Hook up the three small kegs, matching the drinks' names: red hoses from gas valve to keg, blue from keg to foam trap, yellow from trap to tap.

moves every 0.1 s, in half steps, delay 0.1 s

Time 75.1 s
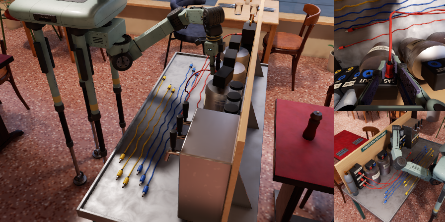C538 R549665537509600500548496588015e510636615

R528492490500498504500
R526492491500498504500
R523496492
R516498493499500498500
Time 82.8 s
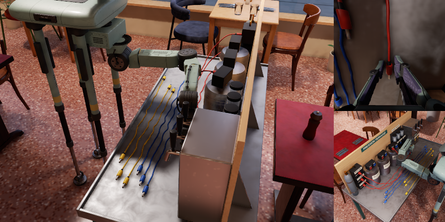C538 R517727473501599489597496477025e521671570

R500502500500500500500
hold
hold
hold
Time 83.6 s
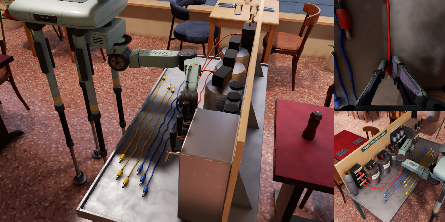C538 R517728473501599489597496477015e521671570

R500496500
R500490500
R500474504
R497458514500496500500
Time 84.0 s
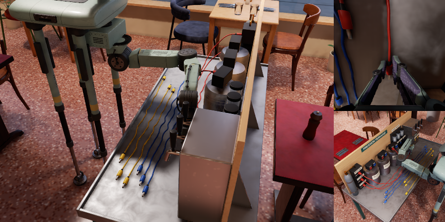C538 R517725474501599489597496477015e521670571

R495444533500492500500e503466531
R493438553500486500500e505458550
R491436578501480502500
R488440597501476502500
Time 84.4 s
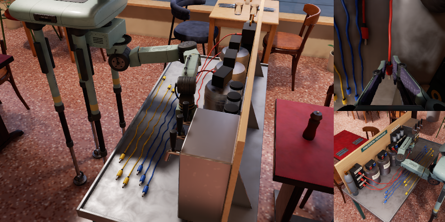C538 R516713482503599488599496485015e521664577

R486442607503474501500e500464594
R484440614503472501500e491460600
R484440614503472501500e486464602
R484442614503472501500e480468603
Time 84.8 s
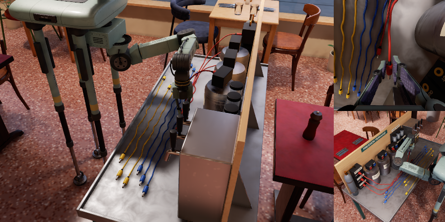C538 R513700506505599489600496505015e521656598

R484442614503472501500e473472599
R485444611503472501500e466476598
R486442613501470502500e458476599
R485442611501472502500e453480593
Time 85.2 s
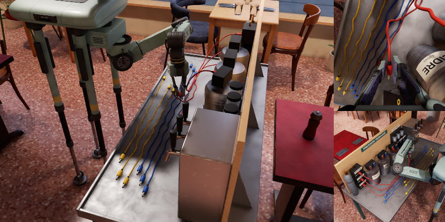C538 R509685534508599490596495529015e513649626

R489444610503472501500e450486590
R495448609503472501500e445492585
R512456608503470501500e444498581
R533464606503470501500e425482583
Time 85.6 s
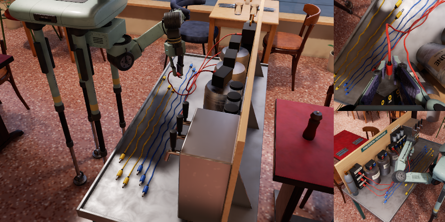C538 R508675555510599492589495546015e504647641

R556474602501468502500e425484574
R570484600501468502500e442504558
R577490597502468499500e442494547
R581492596502468499500e444482536
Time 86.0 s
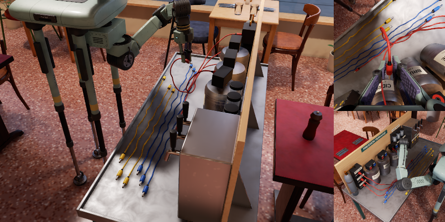C538 R523670580510599495573496568015e486646660

R585490598502466499500e457490527
R585492598501468497500e475502518
R584492597501468497500e485504511
R585490598501466497500e493500505
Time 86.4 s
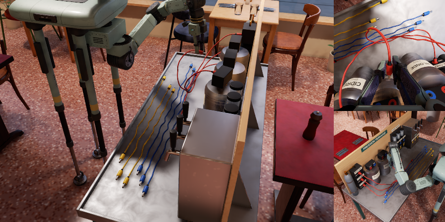C538 R538668598511599497557496582015e481645664

R584490597504468498500e502498499
R579492586504472498500e509496492
R577494567501476497500e519494483
R568496546501482497500
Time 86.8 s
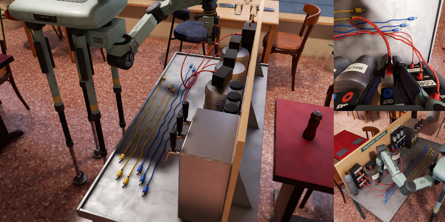C538 R556667618511599500537496593015e481644663

R556498523502490499500
R542500506502494499500
R524502496
R511500495501500497500
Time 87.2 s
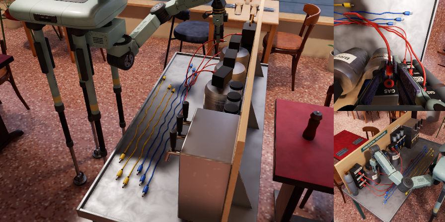C538 R567666623511599502529495595015e487644659

hold
R502500499
hold
hold
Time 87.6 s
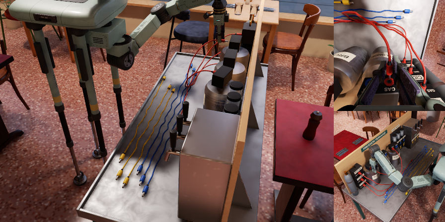C538 R567666622512599502530495595015e487644658

hold
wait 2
R504500500502500504500
R510500498501500506500
R517500495
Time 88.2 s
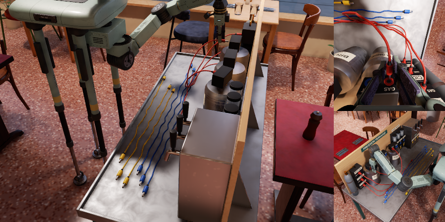C538 R569666622509600502530495595015e489644656

R521500493
R518498492502498499500
R513500494
R507500497499500498500
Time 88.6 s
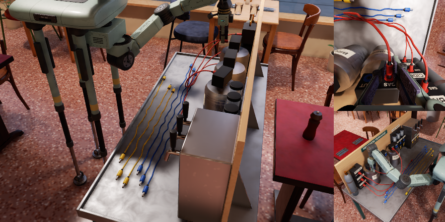C538 R572666621508600503529495596015e493643653

hold
R504500498
hold
hold
R507500495499496498500
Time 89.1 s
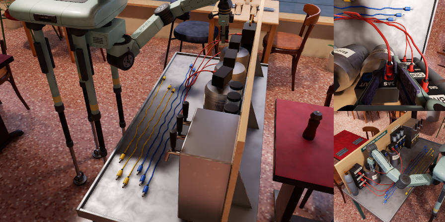C538 R572666621509600503529495596015e493644653

R512500493500492500500
R518496492501492502500e515488478
R524494490502496504500e519486470
R530492485500504500500
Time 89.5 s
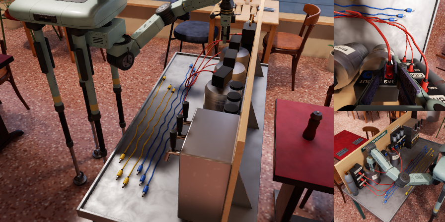C538 R574666620506600504525495597015e494643650

R530496483498512496500
R527500482496514495500
R524500481
R522500480497506493500
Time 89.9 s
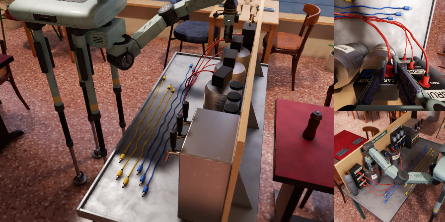C538 R577665620504600504530495595015e498642646

R520498480497504493500
R515498485497498493500
R508500488498494495500
R499502494497494493500
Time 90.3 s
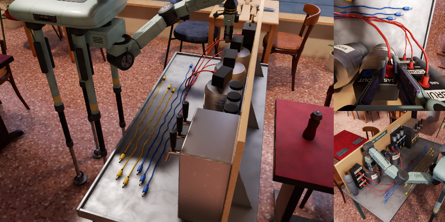C538 R577665620504600504528495596015e498642646

R490506498496498491500
R488506503497502493500
R492502501498508496500
R495498498
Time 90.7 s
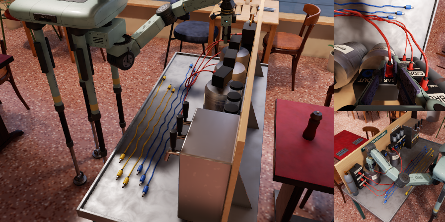C538 R575666621508600503527495596015e495643650

hold
hold
R498498501500500500500
hold
R498498501
hold
R500500500
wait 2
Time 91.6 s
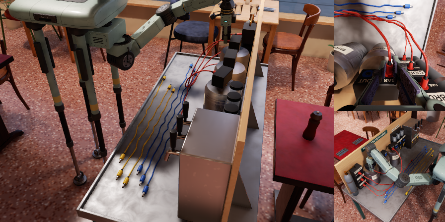C538 R575666621509600503528494596015e495643651

hold
R498500501500500500510
hold
hold
hold
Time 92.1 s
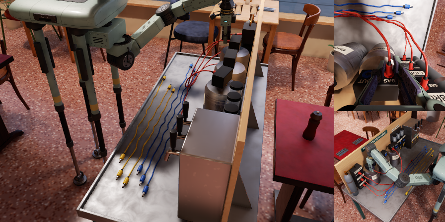C538 R575666621509600503528494596024e494643651

R500498500
R497494499
R490490498499502503500
R484482498
